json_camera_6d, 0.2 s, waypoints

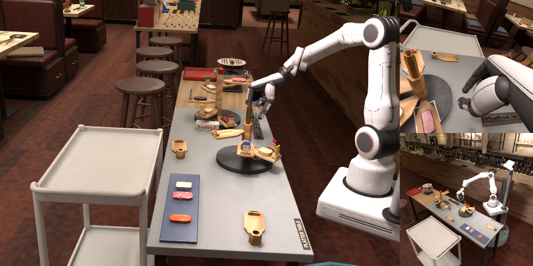R 237 -78 1843, -18 98 9, -91 -20 36, 2, tips 22 50 176, 22 84 177, 9 62 105, -14 57 93, -30 56 84. Base. Camera 789, 5 -92 -39
{"arm": {"position": [0.237, -0.078, 1.843], "rotation": [-0.373, 0.016, -0.928, -0.910, -0.204, 0.362], "gripper": 0.002, "thumb": [0.022, 0.050, 0.176], "index": [0.022, 0.084, 0.177], "middle": [0.009, 0.062, 0.105], "ring": [-0.014, 0.057, 0.093], "little": [-0.030, 0.056, 0.084]}, "base": [0.000, 0.000, 0.000]}

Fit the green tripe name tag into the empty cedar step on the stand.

{"arm": {"position": [0.248, -0.077, 1.894], "rotation": [-0.292, 0.131, -0.947, -0.948, -0.173, 0.269], "gripper": 0.000, "thumb": [0.023, 0.059, 0.174], "index": [0.024, 0.075, 0.175], "middle": [0.009, 0.062, 0.102], "ring": [-0.014, 0.058, 0.091], "little": [-0.030, 0.056, 0.082]}, "base": [0.000, 0.000, 0.000]}
